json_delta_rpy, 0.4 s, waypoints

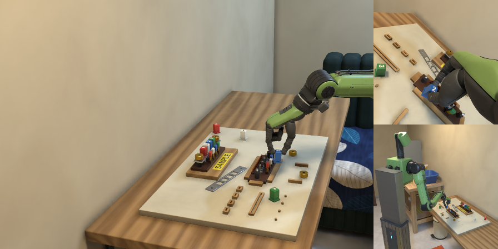R 429 -275 932, 5 -3 -100, 95 -29 5, 6, tips 15 32 125, 16 61 125, 6 44 68, -10 41 61. Base. Camera 896 947 1491, -15 -93 -34, -98 18 -5

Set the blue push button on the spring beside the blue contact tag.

{"arm": {"position": {"x": 10.6, "y": -71.7, "z": 2.4}, "rotation": {"roll": 0.0, "pitch": 2.4, "yaw": -14.7}, "grip": 0.00, "thumb": {"thumb_x": 1.0, "thumb_y": 5.1, "thumb_z": -1.6}, "index": {"index_x": 0.5, "index_y": -4.2, "index_z": -1.2}, "middle": {"middle_x": -0.2, "middle_y": -0.1, "middle_z": 0.5}, "ring": {"ring_x": 0.0, "ring_y": -0.4, "ring_z": 0.3}}}
